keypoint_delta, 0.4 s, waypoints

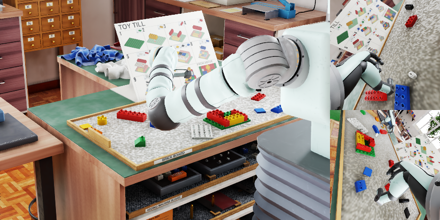R 390 629 1802, 0 100 0, -99 0 16, 29, tips 13 11 91, 13 68 91, 5 36 62. L 7 654 1705, 1 100 1, 9 1 -100, 29, tips 13 -11 91, 13 -69 91, 5 -36 62. Camera 723, 0 37 93, 100 -1 0

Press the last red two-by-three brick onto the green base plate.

R468502511497500492501500508t500500500i500500500m500500500 L469505498493499500505499500t500500500i500500500m500500500
